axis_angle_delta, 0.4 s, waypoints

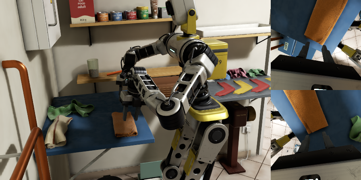R 339 -122 93, 20 12 -97, 96 -21 17, 43. L 339 123 92, 19 -12 -97, -96 -21 -17, 43. Base. Camera 440 1231 588, -11 -94 -31, -99 13 -5

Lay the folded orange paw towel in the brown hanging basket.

right position: 0.5 0.3 -0.3; rotation: 0.08 0.24 -0.97 17.4; gripper: 4.9
left position: 0.5 -0.3 -0.3; rotation: -0.11 0.22 0.97 17.7; gripper: 4.9
base: 0.0 0.0 0.0
